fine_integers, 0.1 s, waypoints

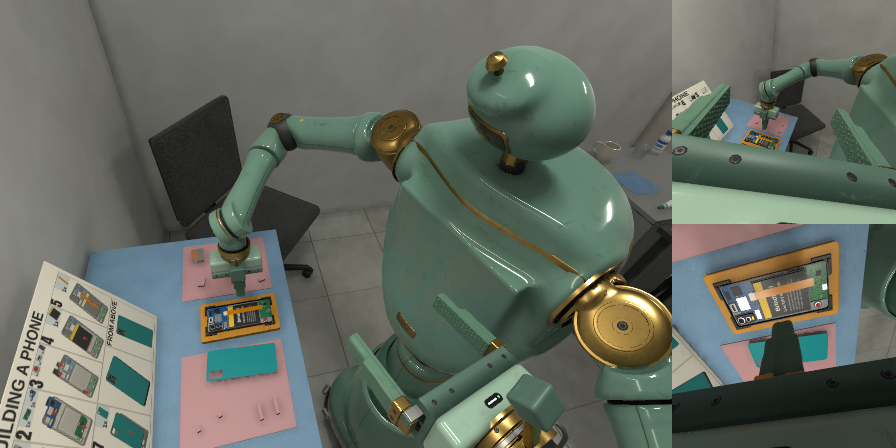R 405 -297 117, 3 10 -99, -96 27 0, 0. L 345 128 547, 3 -100 -10, -100 -2 -10, 110. Base. Camera 542 258 898, -41 -58 -70, -86 50 9
40548,-29729,11691,-18472,24276,966,0,34526,12846,54712,12489,-13429,12503,11000,0,0,0

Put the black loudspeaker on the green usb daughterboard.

40220,-31276,11191,-18939,23981,751,273,34479,12744,54720,12526,-13421,12501,11000,32,37,-3
